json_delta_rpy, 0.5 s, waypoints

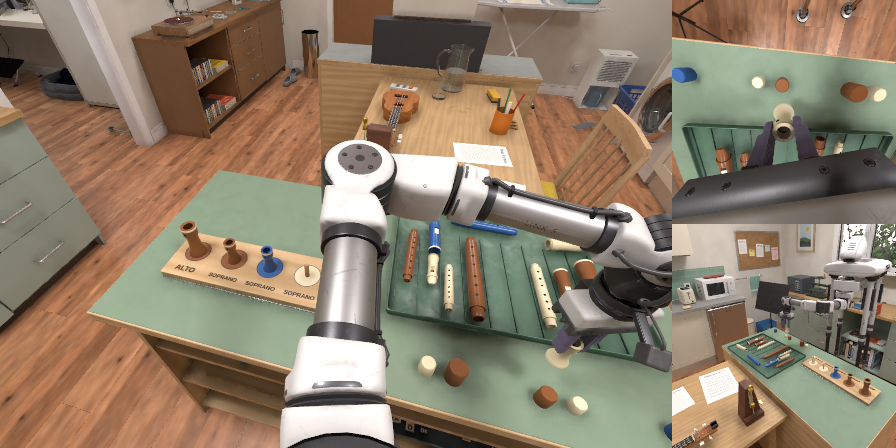R 521 -361 143, 0 0 -100, -11 99 0, 25. Base. Camera 252 4 645, 72 3 -69, 5 -100 0

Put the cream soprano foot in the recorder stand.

{"arm": {"position": {"x": 79.8, "y": 174.3, "z": 10.7}, "rotation": {"roll": 0.3, "pitch": 0.1, "yaw": -17.3}, "grip": 0.00}}
